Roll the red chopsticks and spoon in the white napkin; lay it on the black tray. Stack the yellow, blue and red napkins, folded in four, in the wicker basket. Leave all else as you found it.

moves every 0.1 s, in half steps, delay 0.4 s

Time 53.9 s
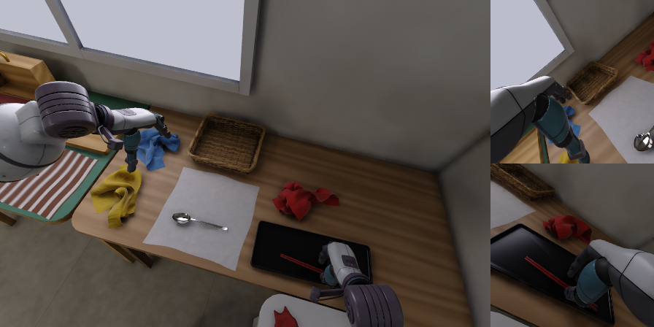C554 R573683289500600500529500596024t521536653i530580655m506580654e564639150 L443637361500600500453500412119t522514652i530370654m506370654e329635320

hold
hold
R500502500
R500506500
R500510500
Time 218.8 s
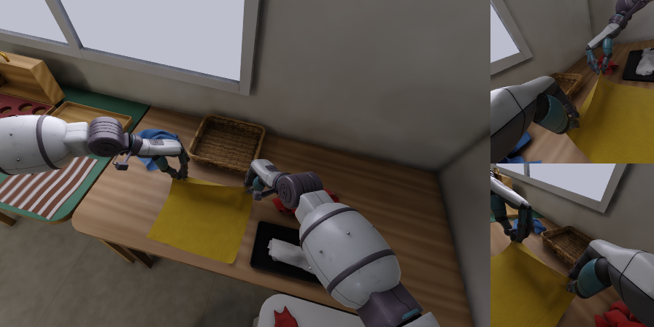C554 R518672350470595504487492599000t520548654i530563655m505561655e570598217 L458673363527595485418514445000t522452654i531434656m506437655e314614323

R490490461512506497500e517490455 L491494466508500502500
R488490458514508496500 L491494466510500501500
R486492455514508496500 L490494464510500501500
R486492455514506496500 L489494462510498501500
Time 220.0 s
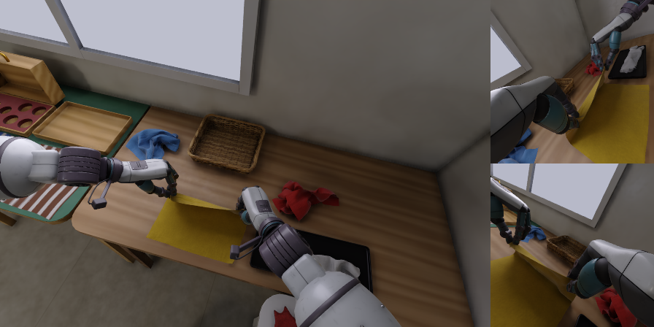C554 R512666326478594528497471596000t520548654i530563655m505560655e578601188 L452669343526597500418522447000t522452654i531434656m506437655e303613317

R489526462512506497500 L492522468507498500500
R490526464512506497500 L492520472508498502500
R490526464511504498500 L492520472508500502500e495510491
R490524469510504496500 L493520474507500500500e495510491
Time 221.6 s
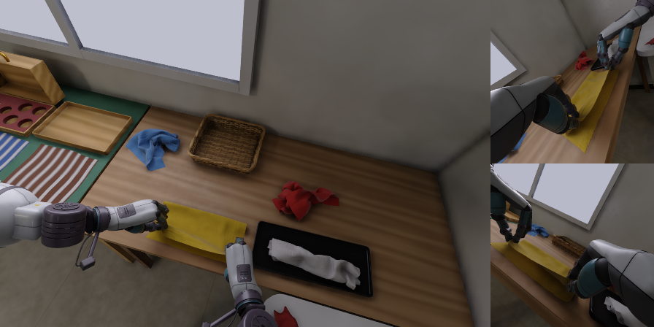C554 R504684300487587547503453588000t520548654i530562655m505560654e572624158 L447684322525596513418528450000t522452654i531434656m506437655e297623308

R500504500 L499504498502498499500
R497504499499502503500 L499506498
R497506499 L499508498503500501500
L500508500
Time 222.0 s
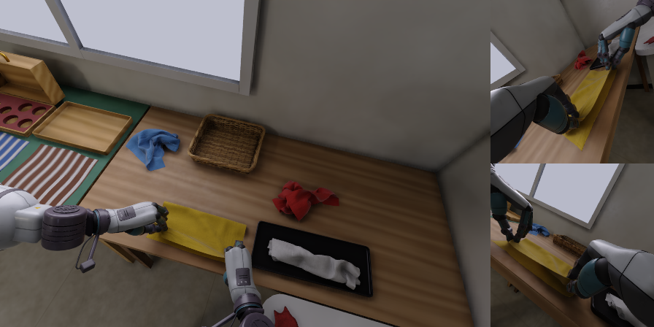C554 R503685299487587547503453588000t520548654i530562655m505560654e572625156 L447684321525596513418528450000t522452654i531434656m506437655e297624308

R500502500
hold
hold
hold
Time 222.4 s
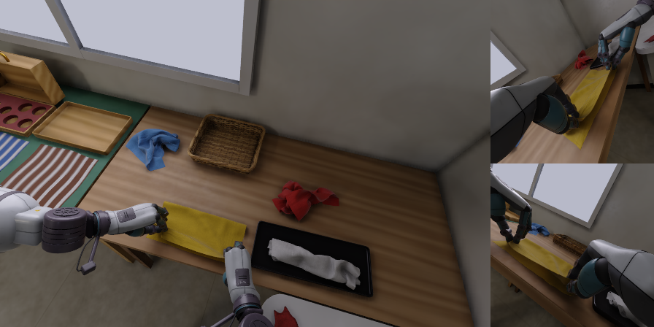C554 R503686299487587547504453588000t520548654i530562655m505560654e571626156 L446686321525596514419529450000t522452654i531434656m506437655e297625307

Rt503514495i499491496m501497498 Lt501485495i498510496m500504497
Rt502504497i499501499m501505499 Lt500495497i498501498m500496499
Rt501494499i499512500m501515500 Lt500506499i499491500m500488500
Rt501490500i500513500m500515500 Lt500511500i500485501m500486500
Rt501488501i500515500m500513501 Lt500513500i500488499m500489500
Rt501493501i500508500 Lt500507500i500495499m500495500
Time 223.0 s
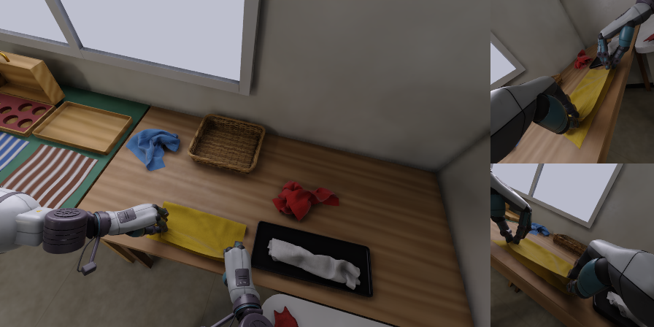C554 R503686299487587547504453588000t520548654i530562655m505560654e571626156 L446686321525596514419529450000t522452654i531434656m506437655e297625307

Rt500498500i500503500
hold
Ri500499500
hold
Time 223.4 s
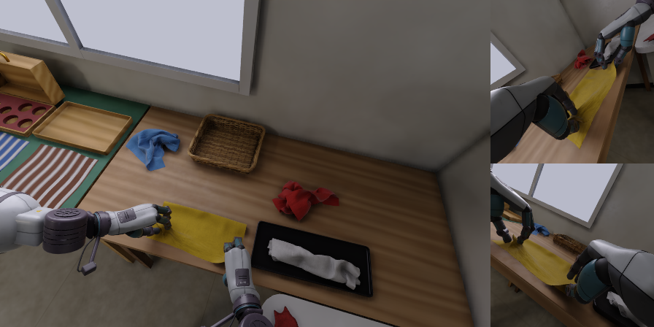C554 R503686299487587547504453588015t521540653i530576655m506576654e571626156 L446686321525596514419529450017t521460653i530422656m506423655e297625307

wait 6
R504492488t500496500i500504500m500504500 L490492495t500504500i500496500m500496500
R507484477501500497500t500494500i500505500m500505500 L478482488498500501500t500505500i500495500m500495500
R509476473i500505500 L473470486m500495500
R510470478 L473466486
R512464481 L475464490
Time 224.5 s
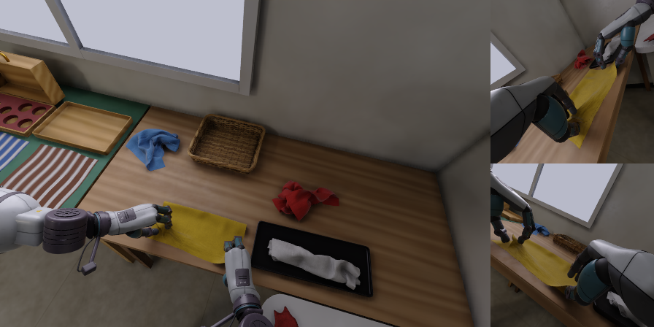C554 R503686298487587547504453588020t521538653i530578655m506579655e571626156 L446686321525596514419529450021t521463653i530422654m506422655e297625307

R512462485 L480464494
R514464492493494497500 L487466498498506504500
R512466497486486492500 L496468500498514508500
R513466502482480490500 L499470503497518511500e504462518
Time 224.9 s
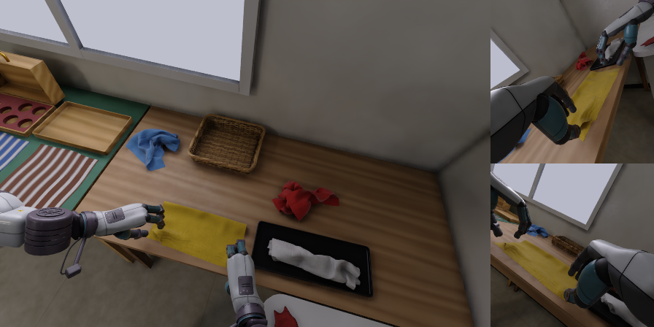C554 R505680293488587548504453588031t521532653i530584655m506583655e572621151 L441680318525596514418528449030t521467653i530417654m506416655e292620305

R511468503479478489500e517444525 L502472503496520512500e509462523
R512468504479476489500e515448528 L503472505494522513500
R510468505478476488500 L506474506495522515500
R510470508479478489500 L507476507497522514500
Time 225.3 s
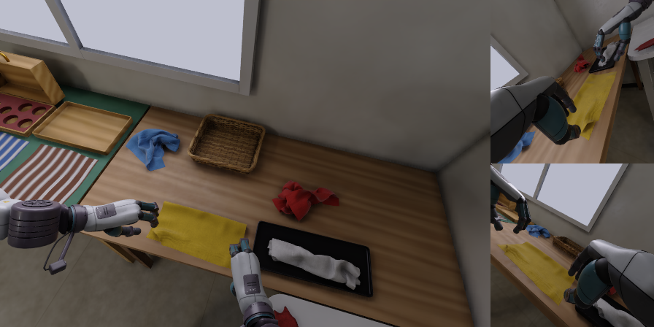C554 R508673291488590541496458591031t521532653i530584655m506584655e575612150 L438673317522597512415525454031t521467653i530417654m506416655e290614305

R508474509479478489500 L508480509496522512500
R509478511479478489500 L508482514495520510500
R506480513480480491500 L510484513496518509500
R507486515481482493500 L511490514497518511500
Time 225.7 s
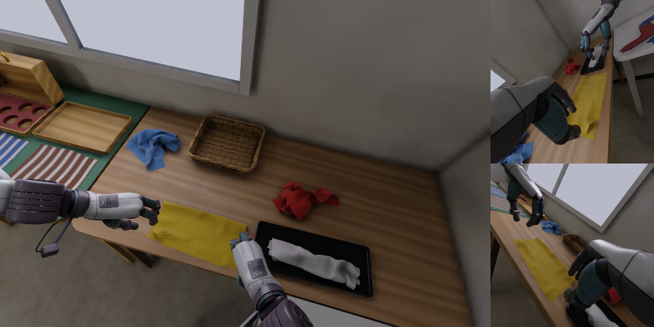C554 R510666292491596526478472594031t521532653i530584655m506584655e578601156 L439667318514599506407515468031t521467653i530417654m506416655e292607310

R505488516483482492500 L512492516497516511500
R504490518485482491500 L515494517496516509500
R504492518486484492500 L513498518496514509500
R501496513 L507500512499508506500
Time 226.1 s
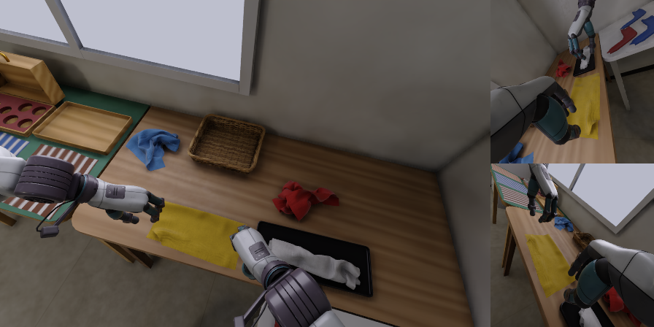C554 R512662293495599511463487592031t521532653i530584655m506584655e580594164 L440664321507600502402507481031t521467653i530417654m506416655e297604314

R500498504496498498500
L499498498
L499498498500500500500
L500500500
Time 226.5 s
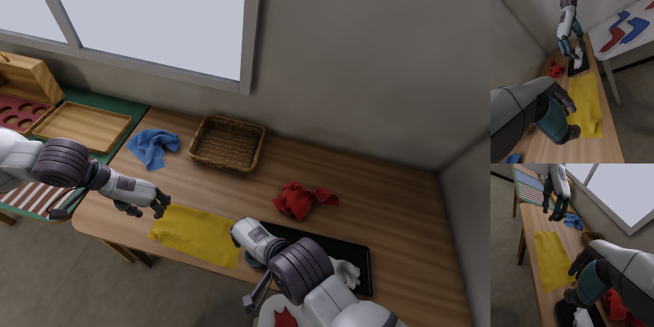C554 R513660297500600501452499587031t521532653i530584655m506584655e580592175 L443663324500600500400500492031t521467653i530417654m506416655e303603319

hold
hold
hold
L521502496500506500500t500504500i500496500m500497500
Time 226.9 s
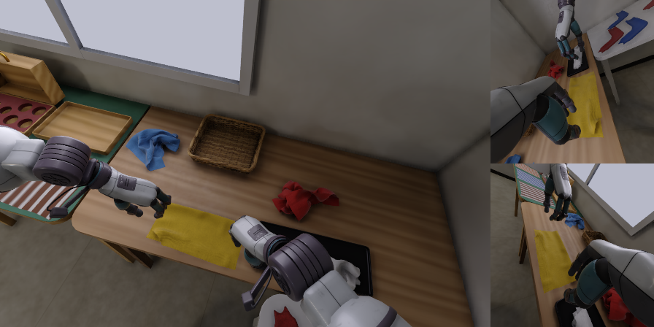C554 R513660297501600500452500587031t521532653i530584655m506584655e580591176 L443662324500600500400500492031t521467653i530417654m506416655e304603319

L545508493500514500500t500507500i500493500m500493500
L559514492500518500500t500510500i500490500m500490500
L560518494500518500500t500511500i500489500m500489500e563514530
L559522492500520500500t500509500
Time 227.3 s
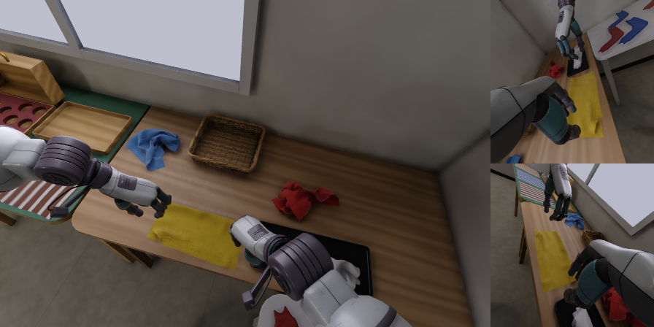C554 R513660297501600500452500587031t521532653i530584655m506584655e580591176 L443663324500600500400500492031t521467653i530417654m506416655e304603319

L560524491500522500500
L559532489500524500500
L556536489500522500500
L552538489500520500500
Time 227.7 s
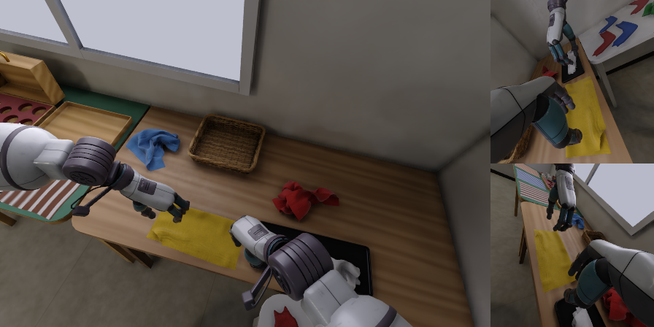C554 R513660297501600500452500588031t521532653i530584655m506584655e580591176 L455666323500600500400500505053t521478653i530405654m505405655e315607325

L548538490502516499500
L540542489e546520507
L533546489
L519548493
